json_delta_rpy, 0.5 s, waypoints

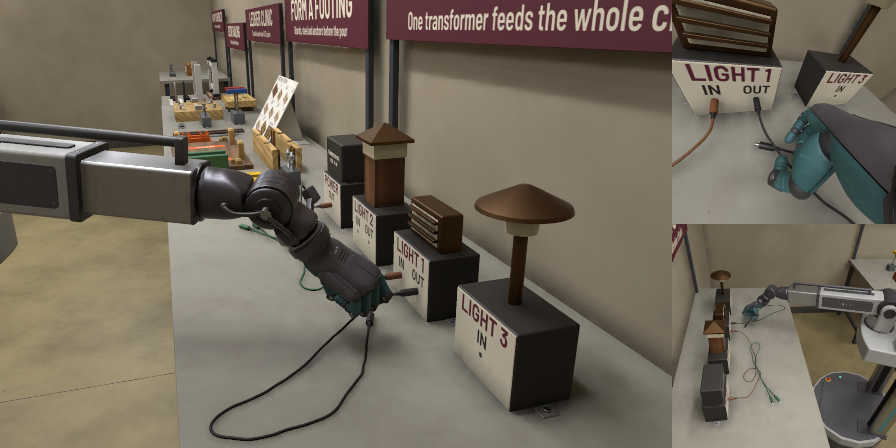R 776 58 890, 1 37 -93, 96 -27 -10, 7, tips 17 29 104, 18 67 105, 6 36 87, -9 32 79, -18 32 70. Base. Camera 827 -756 1309, -10 94 -33, 100 9 -2

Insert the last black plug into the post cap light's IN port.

{"arm": {"position": {"x": 22.8, "y": 16.8, "z": -38.6}, "rotation": {"roll": 0.2, "pitch": 0.3, "yaw": -2.3}, "thumb": {"thumb_x": 0.0, "thumb_y": -0.1, "thumb_z": 0.0}, "index": {"index_x": -0.4, "index_y": 0.3, "index_z": -0.2}, "middle": {"middle_x": -0.1, "middle_y": 0.1, "middle_z": 0.2}, "ring": {"ring_x": -0.1, "ring_y": -0.1, "ring_z": -0.6}, "little": {"little_x": -0.2, "little_y": 0.3, "little_z": -0.1}}, "base": {"forward": 0.1, "left": -0.1, "turn_left": 0.0}}
